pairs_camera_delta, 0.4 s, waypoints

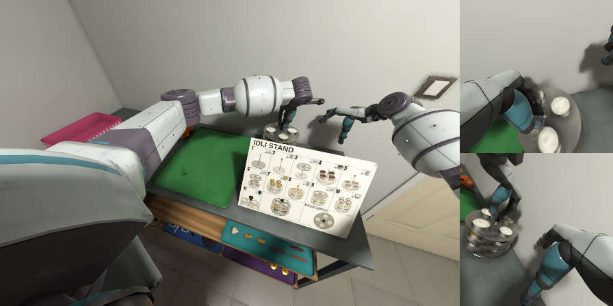R 501 -114 752, -6 57 82, -27 -80 54, 119, tips 21 -14 152, 30 130 154, 6 130 154. L 286 -152 822, -1 72 69, -2 69 -72, 26, tips 22 -33 153, 33 -79 155, 8 -79 154. Base. Head 42 43. Camera 629, 0 -73 -69

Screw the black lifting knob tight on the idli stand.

R: position x=+0 y=+0 z=+0 thumb thumb_x=+0 thumb_y=+0 thumb_z=+0 index index_x=+0 index_y=+0 index_z=+0 middle middle_x=+0 middle_y=+0 middle_z=+0 | L: position x=-2 y=-1 z=+0 rotation rx=-0.2 ry=+32.3 rz=+29.9 grip=-15 thumb thumb_x=+0 thumb_y=-12 thumb_z=-3 index index_x=-1 index_y=+6 index_z=-1 middle middle_x=+0 middle_y=+4 middle_z=-1 | base forward=+0 left=+0 turn_left=+0.0 | head pan=+0.0 tilt=-0.1
